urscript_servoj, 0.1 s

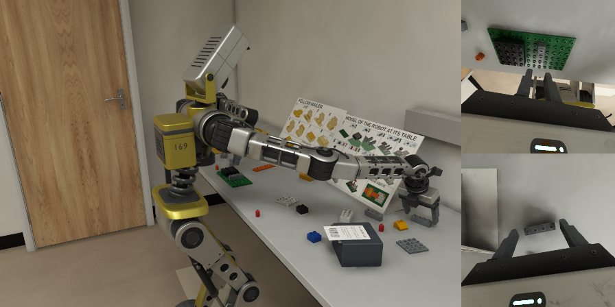R joints 70 45 -63 32 85 -65 -32, 617 -490 33, 39 10 -91, 24 -97 -1, 83. L joints 84 47 -92 134 101 -92 79, 233 150 90, -32 4 -94, -14 -99 0, 24. Torso joints 368. Base. Camera -376 -1285 644, 36 88 -32, 92 -39 -4
servoj([1.2286, 0.7801, -1.0991, 0.5604, 1.4788, -1.1274, -0.5609]) # right
rq_move(62) # right
servoj([1.4664, 0.8239, -1.6057, 2.3415, 1.7700, -1.6023, 1.3794]) # left
rq_move(199) # left
set_torso([0.368])
set_base([0.000, 0.000, 0.0000])

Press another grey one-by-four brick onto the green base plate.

servoj([1.2150, 0.7588, -1.0917, 0.5189, 1.4816, -1.1064, -0.5891]) # right
set_base([0.000, 0.000, -0.0001])
